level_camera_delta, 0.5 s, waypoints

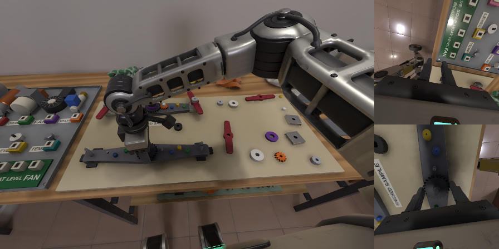R -126 385 227, 0 100 0, 20 0 -98, 63. L -467 255 107, 0 100 0, -7 0 100, 24. Base. Head -10 49. Camera 1269, 0 76 65, 100 0 0

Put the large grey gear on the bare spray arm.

R500503500500500500511 L500500500 B500500500 E500500
